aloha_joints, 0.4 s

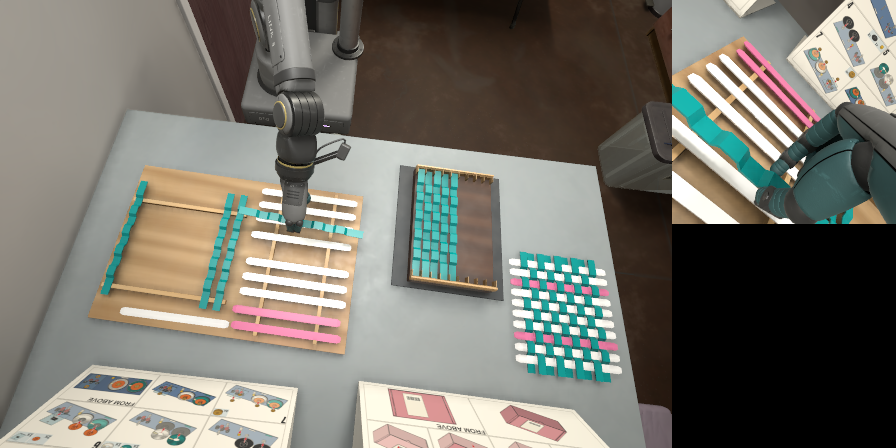R joints -26 7 -9 114 -27 26 42, 499 105 90, -1 0 -100, 100 -8 0, 5, tips 13 27 104, 13 52 105, 5 37 60. Torso joints 476. Base. Camera 708 170 690, -33 1 -94, -10 99 5
[-0.448, 0.126, -0.165, 1.998, -0.466, 0.457, 0.730, 0.06, 0.013, 0.027, 0.104, 0.013, 0.052, 0.105, 0.005, 0.037, 0.060, 0.476, 0.000, 0.000, 0.000]

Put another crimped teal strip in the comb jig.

[-0.315, 0.259, 0.192, 1.828, 0.029, 0.423, -0.120, 0.02, 0.013, 0.029, 0.104, 0.013, 0.050, 0.105, 0.005, 0.037, 0.060, 0.476, 0.000, 0.000, 0.000]
